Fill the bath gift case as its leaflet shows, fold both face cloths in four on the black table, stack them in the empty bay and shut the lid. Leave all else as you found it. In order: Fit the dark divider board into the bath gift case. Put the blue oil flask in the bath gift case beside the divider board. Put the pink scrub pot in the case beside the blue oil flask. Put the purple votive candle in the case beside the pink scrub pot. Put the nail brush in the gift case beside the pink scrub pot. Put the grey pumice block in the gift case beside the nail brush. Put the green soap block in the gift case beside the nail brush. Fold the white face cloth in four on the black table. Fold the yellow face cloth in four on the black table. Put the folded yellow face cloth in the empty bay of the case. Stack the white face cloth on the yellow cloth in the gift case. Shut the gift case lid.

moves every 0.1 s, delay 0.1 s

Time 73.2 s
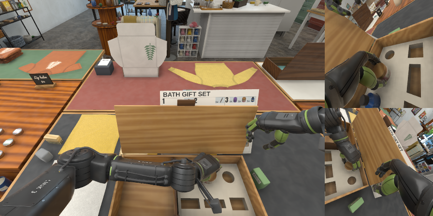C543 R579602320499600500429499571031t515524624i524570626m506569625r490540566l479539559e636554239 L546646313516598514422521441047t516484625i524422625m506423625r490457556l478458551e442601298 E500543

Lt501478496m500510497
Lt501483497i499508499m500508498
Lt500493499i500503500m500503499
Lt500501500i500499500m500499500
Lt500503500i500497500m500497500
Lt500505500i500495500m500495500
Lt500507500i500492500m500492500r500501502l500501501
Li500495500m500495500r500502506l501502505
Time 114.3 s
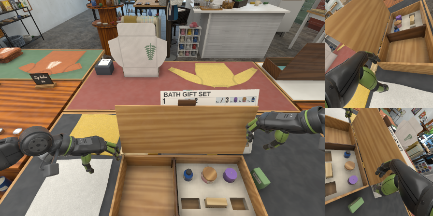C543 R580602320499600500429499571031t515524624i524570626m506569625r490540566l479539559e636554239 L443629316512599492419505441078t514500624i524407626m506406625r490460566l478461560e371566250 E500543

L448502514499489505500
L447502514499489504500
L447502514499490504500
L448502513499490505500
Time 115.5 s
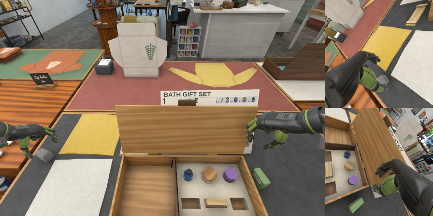C543 R580602320500600500429500571031t515524624i524570626m506569625r490540566l479539559e637554239 L375633335497599489455489411078t514500624i524407626m506406625r490460566l478461560e370564248 E500543

L485499504500497502500
L494498500
hold
L501499499
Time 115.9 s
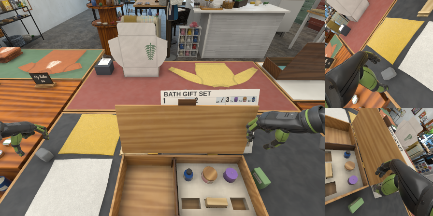C543 R580601320500600500429500571031t515524624i524570626m506569625r490540566l479539559e637553239 L369633336496599488459488410078t514500624i524407626m506406625r490460566l478461560e370563250 E500543

hold
hold
hold
L502499499
hold
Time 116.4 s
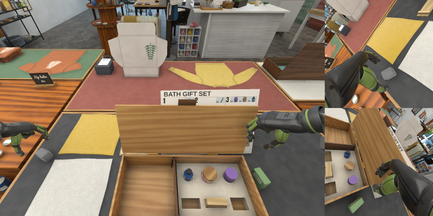C543 R580601320500600500429500571031t515524624i524570626m506569625r490540566l479539559e637554239 L370633337496599488459488410078t514500624i524407626m506406625r490460566l478461560e370564250 E500543

hold
hold
L500502499t501490500i500509500m500505500
L500506498
L500513498t500496500i500503500m500505500
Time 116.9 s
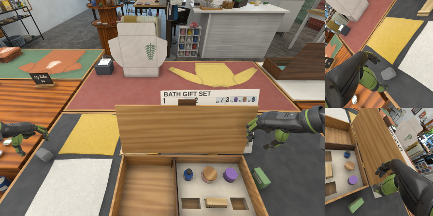C543 R580601320500600500429500571031t515524624i524570626m506569625r490540566l479539559e637554239 L370634336496599488459488410066t515493625i524414626m506410625r490460566l478461560e370564250 E500543

L500518498t500497500i500502500m500505500
L500520499m500505500
L499519499t500495500m500502500l501500499
L500518499t500499500m500502500l501500500
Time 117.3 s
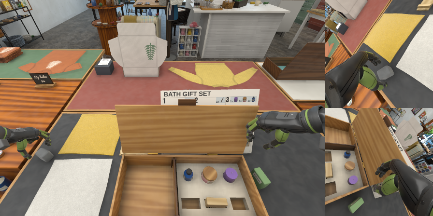C543 R580601320500600500429500571031t515524624i524570626m506569625r490540566l479539559e637554239 L369643336496599488459488410060t515490625i524415626m506415625r490460566l479461560e371567252 E500543

L501516499t500492499i499503499m500505499r500500499l500500499
L501510499t500501500i500501500m500501500r499500500l500500501
L500506499
L500502499i500499500r500500501
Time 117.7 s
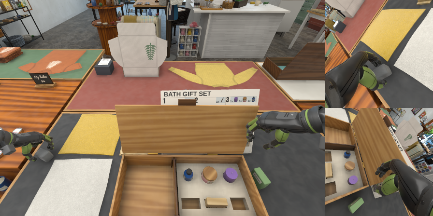C543 R580601320500600500429500571031t515524624i524570626m506569625r490540566l479539559e637554239 L369649336496599488459488410056t515488624i524417626m506417625r490460566l479461560e372570253 E500543

hold
hold
Lt500488500i500511500m500512500l500500499
Li500512500
Lt500488500i500512500m500512500
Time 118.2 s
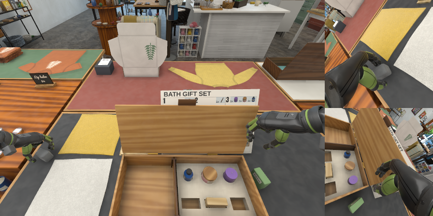C543 R580601320500600500429500571031t515524624i524570626m506569625r490540566l479539559e637554239 L369649336496599488459488410048t515485625i524422626m506422625r490460566l479461560e372570253 E500543

Lt500497500i500501500m500501500
Lt500494499i500504499m500504499r500500499
Lt501485496i499508498m500508497r500500497l501500498
Lt502476493i499513497m500512496
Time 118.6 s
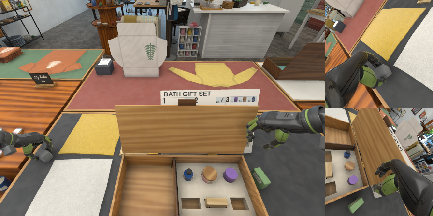C543 R580601320500600500429500571031t515524624i524570626m506569625r490540566l479539559e637554239 L370649336496599488459488410034t515477624i524429625m506428625r490460566l479461559e372570253 E500543

Lt502477493m500512496r500500497l501500497
Lt502477493i499514497m499513496r500500497
Lr500500497l501500497
Lr500500497
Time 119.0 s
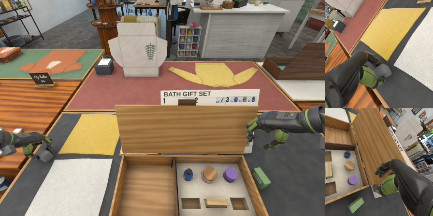C543 R580601320500600500429500571031t515524624i524570626m506569625r490540566l479539559e637554239 L370649336496599488459488410031t515475624i524430625m506430625r490460562l479461556e372570253 E500543

Lt502476493i498513497r500500497l500500498
Ll500500498
L500497499r500499497
L501494499
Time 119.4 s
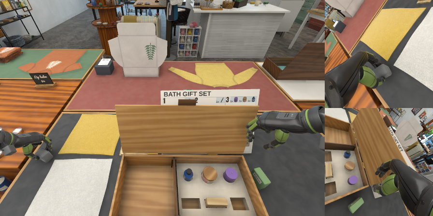C543 R580601320500600500429500571031t515524624i524570626m506569625r490540566l479539559e637554239 L370649336496599488459488410031t515476624i523430625m506430625r491460559l479461553e372570253 E500543

L501487499l500499499
L500479499
L500472499m500512496r499499499l500499499
L500467499
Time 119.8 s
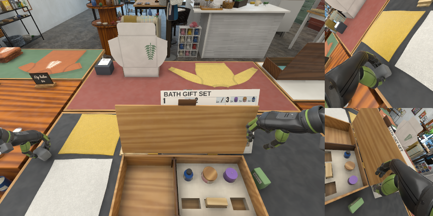C543 R580601320500600500429500571031t515524624i524570626m506569625r490540566l479539559e637554239 L370643336496599488459488410031t515476624i523430625m506430625r491459557l479460552e371566251 E500543

L501469499
L500478499r500498499l500499499
L501487499
hold
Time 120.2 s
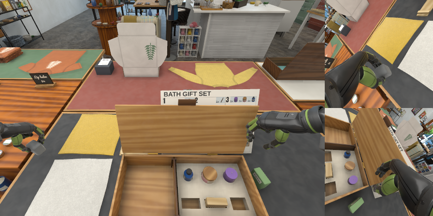C543 R580601320500600500429500571031t515524624i524570626m506569625r490540566l479539559e637554239 L369632336495599489459488410031t515476624i523430625m506430625r490458556l478459551e370563249 E500543

hold
hold
B499498500
B496491500
